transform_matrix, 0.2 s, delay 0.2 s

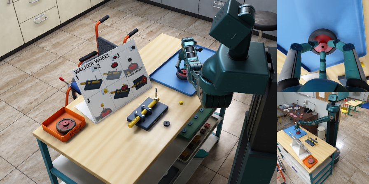R 220 -637 53, 0 -2 -100, -8 100 -2, 32, tips 0 -24 152, 21 12 152, -21 12 152. Base. Camera 162 941 1201, 16 -75 -64, -98 -20 -2
matrix: -0.997 -0.075 0.001 0.220 -0.075 0.997 -0.022 -0.637 0.001 -0.022 -1.000 0.053; gripper: 0.032; thumb: 0.000 -0.024 0.152; index: 0.021 0.012 0.152; middle: -0.021 0.012 0.152
base: 0.000 0.000 0.000

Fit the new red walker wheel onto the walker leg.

matrix: -0.997 -0.075 0.002 0.220 -0.075 0.997 -0.025 -0.637 0.000 -0.025 -1.000 0.048; gripper: 0.023; thumb: 0.000 -0.022 0.153; index: 0.015 0.009 0.152; middle: -0.021 0.011 0.152
base: 0.000 0.000 0.001
